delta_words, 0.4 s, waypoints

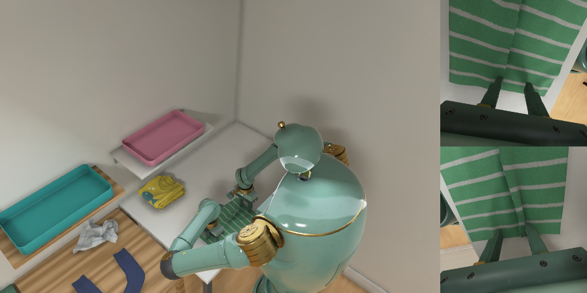R 137 1304 1007, 7 100 -6, -72 9 69, 42. L -20 1305 826, 5 100 -5, 73 -7 -68, 42. Base. Camera 2106, 1 67 74, 100 -1 0

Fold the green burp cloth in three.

R right 14 near 14 tipaway 0 close 3 L right 14 near 12 close 3 B500500500
